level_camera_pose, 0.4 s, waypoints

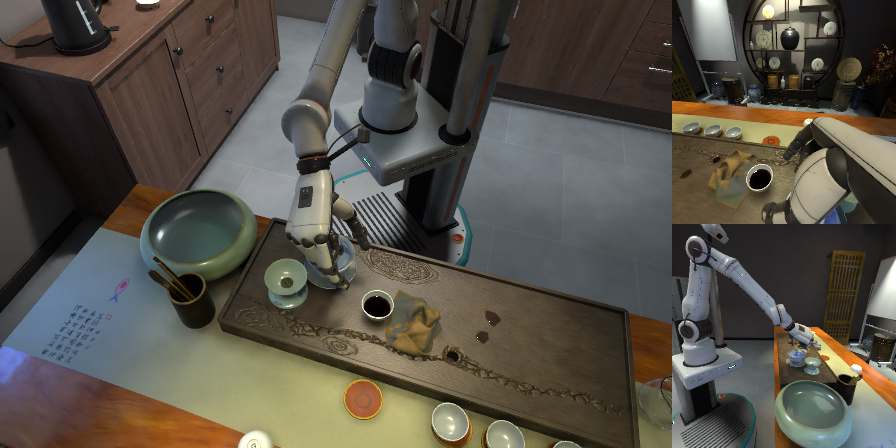R 38 757 520, 51 83 -23, -42 0 -91, 53, tips 21 15 177, 21 117 178, 9 62 106, -14 57 94, -30 55 84. Camera 1623, 0 78 63, 100 -1 0
R510689380551583477458500409053t500500500i500500500m500500500r500500500l500500500

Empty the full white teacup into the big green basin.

R521698367551585487476500403053
